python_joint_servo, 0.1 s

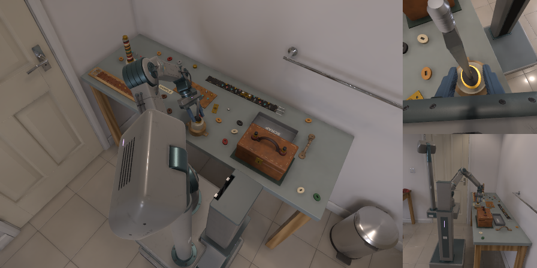R joints 24 49 -38 101 1 67 -45, 255 -377 106, -61 14 -78, 24 97 -1, 43. Torso joints 527. Base. Camera -203 275 1118, 31 -47 -82, -81 -59 3
arm.servo_j([0.417, 0.849, -0.664, 1.754, 0.019, 1.171, -0.790])
arm.gripper.move(0.043)
torso.move(0.527)
base.move(0.000, 0.000, 0.000)

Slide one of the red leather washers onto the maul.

arm.servo_j([0.412, 0.839, -0.666, 1.712, 0.017, 1.225, -0.785])
